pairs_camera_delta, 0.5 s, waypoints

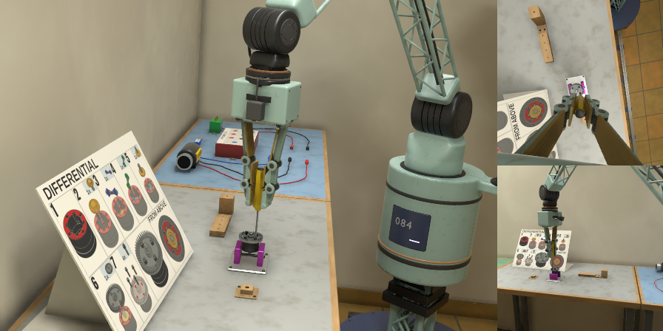R 21 61 1317, -7 96 28, 91 18 -38, 21. Base. Camera 584, 7 -96 -28

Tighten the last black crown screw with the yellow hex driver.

position x=+0 y=-5 z=-1 rotation rx=+0.2 ry=-4.6 rz=-1.2 grip=-21 | base forward=+0 left=+0 turn_left=+0.0
